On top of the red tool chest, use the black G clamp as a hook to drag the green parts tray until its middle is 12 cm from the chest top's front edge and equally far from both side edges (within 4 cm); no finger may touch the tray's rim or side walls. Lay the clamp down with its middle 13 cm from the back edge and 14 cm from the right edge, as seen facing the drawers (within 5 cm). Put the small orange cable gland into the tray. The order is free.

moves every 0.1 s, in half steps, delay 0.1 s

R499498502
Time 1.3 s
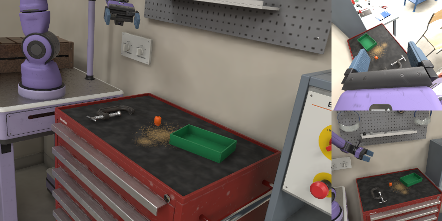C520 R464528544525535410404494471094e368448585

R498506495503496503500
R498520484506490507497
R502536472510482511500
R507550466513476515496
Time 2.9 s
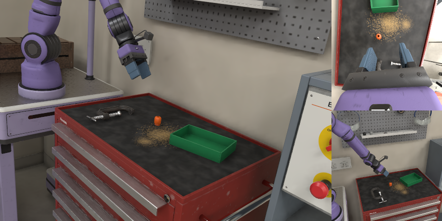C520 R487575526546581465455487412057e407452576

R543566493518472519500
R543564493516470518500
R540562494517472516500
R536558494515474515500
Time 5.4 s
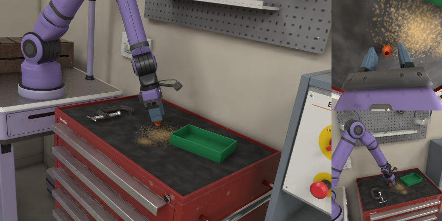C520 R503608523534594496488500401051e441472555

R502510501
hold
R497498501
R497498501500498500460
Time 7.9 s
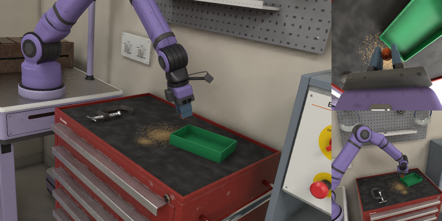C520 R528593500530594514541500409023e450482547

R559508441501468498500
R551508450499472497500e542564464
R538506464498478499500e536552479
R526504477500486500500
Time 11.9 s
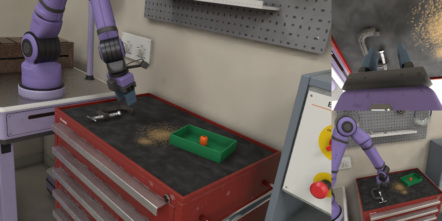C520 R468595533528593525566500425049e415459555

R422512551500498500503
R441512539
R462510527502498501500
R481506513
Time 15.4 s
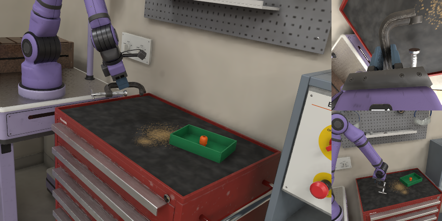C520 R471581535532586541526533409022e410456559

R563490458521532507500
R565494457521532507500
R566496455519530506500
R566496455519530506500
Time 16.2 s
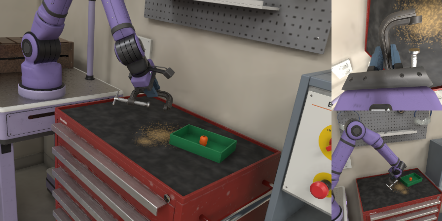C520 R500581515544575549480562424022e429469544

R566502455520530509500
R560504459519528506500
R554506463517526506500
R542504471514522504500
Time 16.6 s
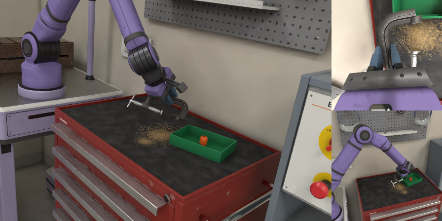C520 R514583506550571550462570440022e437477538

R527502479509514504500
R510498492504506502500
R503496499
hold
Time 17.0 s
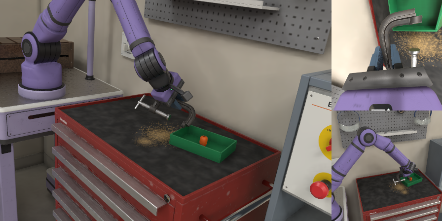C520 R518583503553569550457572446022e439480536

hold
R496518500
R493538501
R488548501
R479542504
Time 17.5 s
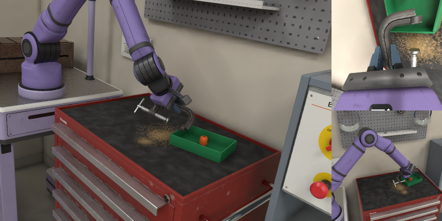C520 R518589503553569550457572446022e441483533

R462526507
R448508509
R431496508e477478507
R415494508501500503500
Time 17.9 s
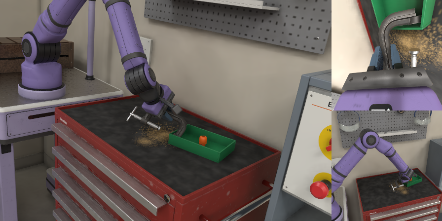C520 R509595504553569550457572446022e438481532

R408494509
R409496507
R407496507
R406494508
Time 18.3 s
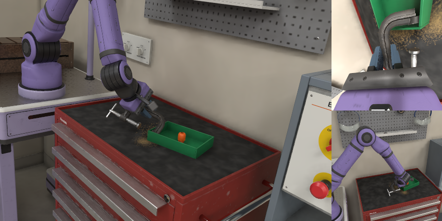C520 R490595505553569550457572446022e430475533

R406496508
R411496508
R413496507
R420496508
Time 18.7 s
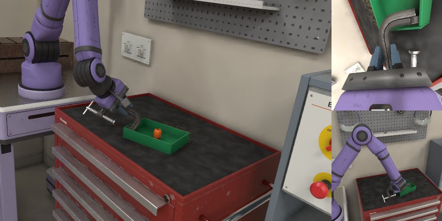C520 R470594507553569550457572446022e421471533

R436496506
R454496504
R479496504
hold
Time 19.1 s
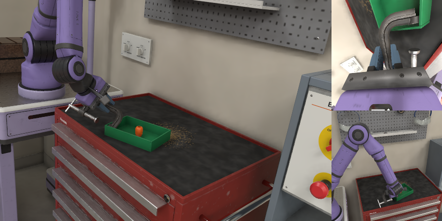C520 R458594508553569550457572446022e417469532

hold
hold
hold
R506476501
R515456500497500501500
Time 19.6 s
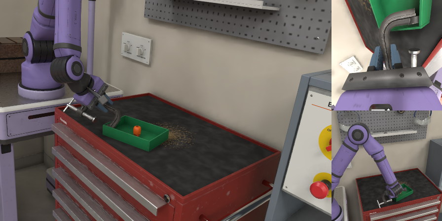C520 R459593508552569550457572446022e416468533

R523450502496496500500
R535456500492490499500
R555468499486484496500
R573478498480478495500
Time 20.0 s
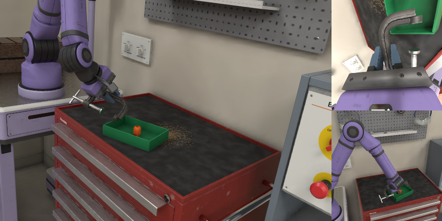C520 R467584507550571549461569439022e416465540

R588488500478474495500
R593494498476472494500
R596500497476472494500
R596502497476472494500
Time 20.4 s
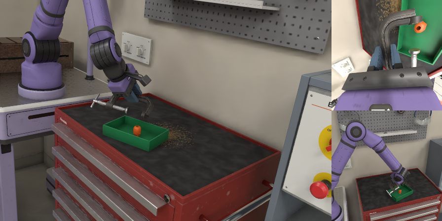C520 R487584507543578546479558422022e424468541

R596504497475472493500
R596504495475472493500
R596504495476474494500
R595504494476474494500
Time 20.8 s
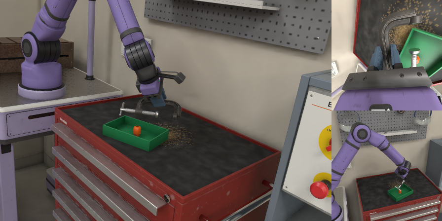C520 R508585505538583541499544410022e435474541

R598504496475472493500
R596504495475472493500
R594506496475472493500
R594508496475472493500
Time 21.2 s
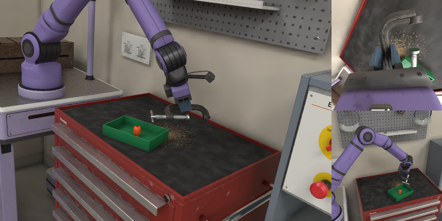C520 R529588504534588533521527406022e447482541

R590516494476474494500
R584526494476474494500
R579540494475472493500
R569550494476474494500
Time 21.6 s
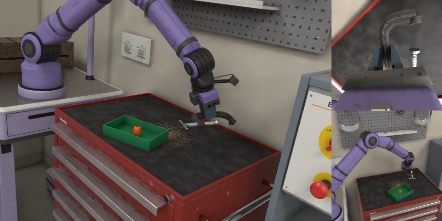C520 R548594503532592524541510409022e459494542

R548562495483480494500e548560502
R528570497487488494500e544554509
R512560499e532542508
R501542498496498498531
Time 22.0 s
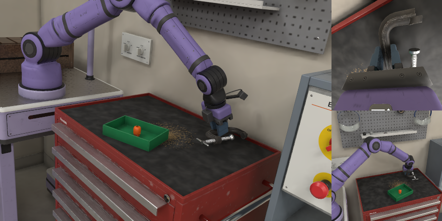C520 R556609502532593520551501414022e468506543

R497518497
hold
R497500501
hold
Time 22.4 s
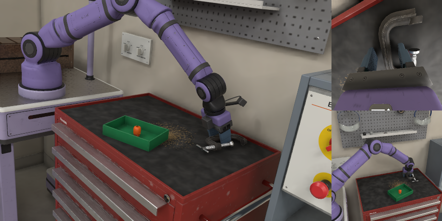C520 R556611502532593519551500414052e469507542

hold
R496476500
R494448499500500500508
R485420500
R471408502500500500524
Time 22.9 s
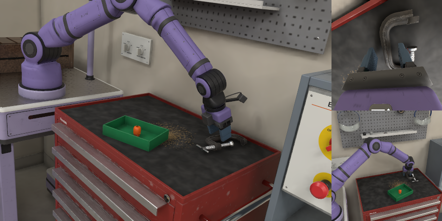C520 R555604502532593519551500414060e466501544

R454412506
R445426510500500500513
R453446512
R469464510
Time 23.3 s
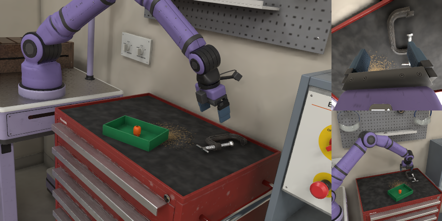C520 R546587503533593519551500414094e456488549

R484482506
hold
hold
hold
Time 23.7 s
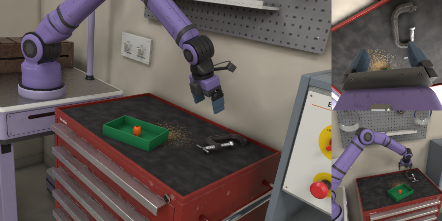C520 R543584504533593519551500414094e455486549

hold
hold
hold
hold
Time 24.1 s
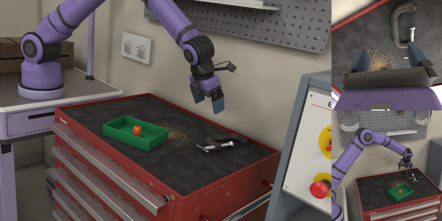C520 R543584504532593519551500414094e455486549

hold
hold
hold
hold
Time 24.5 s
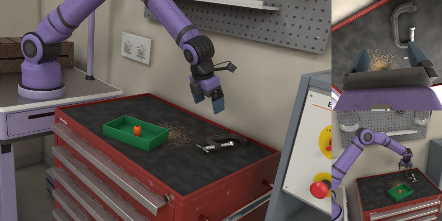C520 R543584504532593519551500414094e455486549

done
